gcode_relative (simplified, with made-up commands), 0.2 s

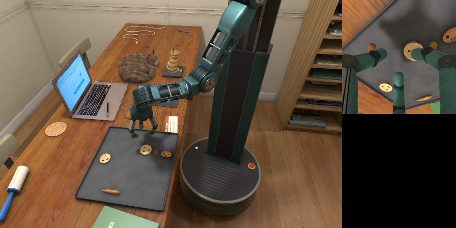R 406 -291 88, 5 -4 -100, 78 63 1, 46, tips 0 -31 153, 27 16 152, -27 16 152. Base. Camera 1001 140 827, -67 -33 -67, -42 91 -2

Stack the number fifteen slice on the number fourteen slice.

G91 G1 X16.0 Y13.4 Z-16.2 A1.4 B2.1 C-7.3 S46.2
